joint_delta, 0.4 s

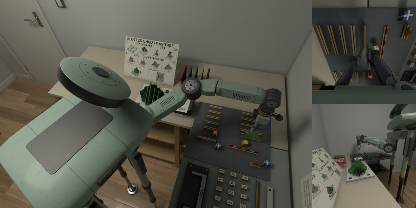R joints 19 109 98 57 70 94 -4, 660 -481 125, 0 1 -100, -95 -32 0, 14. Torso joints 606. Base. Camera -85 -498 1097, 45 45 -77, 63 -77 -9

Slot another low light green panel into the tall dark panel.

R494493503513504488496500 B500500500
